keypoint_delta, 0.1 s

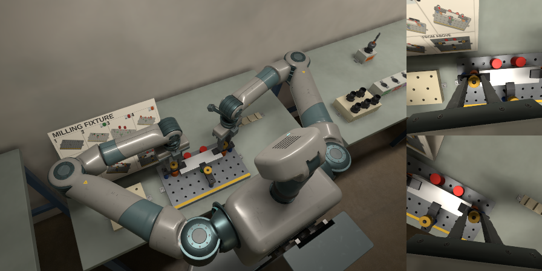R 132 1032 634, 0 100 0, 70 0 72, 41. L -84 1031 528, 0 100 0, 86 0 50, 40. Base. Camera 1136, 3 83 55, 100 -4 0

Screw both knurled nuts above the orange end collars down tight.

R500500499533501485466501518 L500500500472500524527500475
